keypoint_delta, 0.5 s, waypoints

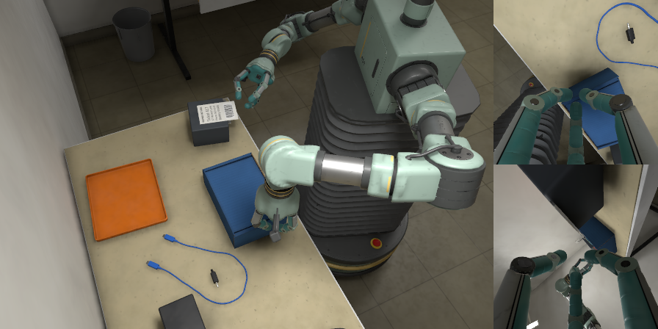R 8 870 865, -41 15 -90, 89 31 -35, 30, tips 0 -23 147, 20 11 146, -20 12 147. L 70 828 434, 0 100 0, -91 0 -41, 12, tips 0 14 146, 12 -7 147, -12 -7 147. Base. Camera 978, 1 81 58, 100 -1 0

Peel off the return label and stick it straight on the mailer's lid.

R472524496506501496498498500t500500500i500500500m500500499 L500500500496500498504500502t500500500i500499500m500500500 B500500500
